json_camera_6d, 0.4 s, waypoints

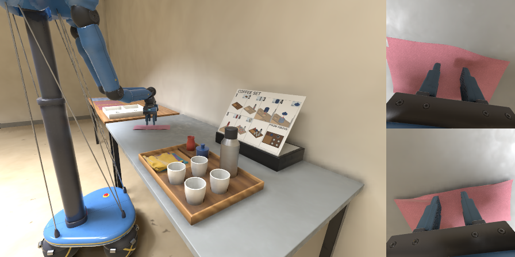R -322 -40 1382, -2 96 28, -100 1 -8, 40. L -328 -73 1485, -1 95 30, 100 -1 7, 40. Base. Camera 1233, 2 -95 -30
{"right": {"position": [-0.322, -0.040, 1.382], "rotation": [0.074, 0.285, -0.956, -0.997, 0.005, -0.076], "gripper": 0.040}, "left": {"position": [-0.328, -0.073, 1.485], "rotation": [-0.068, -0.301, 0.951, 0.998, -0.009, 0.068], "gripper": 0.040}, "base": [0.000, 0.000, 0.000]}

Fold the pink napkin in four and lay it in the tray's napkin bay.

{"right": {"position": [-0.323, 0.000, 1.396], "rotation": [0.065, 0.285, -0.956, -0.998, 0.003, -0.067], "gripper": 0.040}, "left": {"position": [-0.329, -0.031, 1.493], "rotation": [-0.064, -0.301, 0.951, 0.998, -0.008, 0.065], "gripper": 0.040}, "base": [0.000, 0.000, 0.000]}
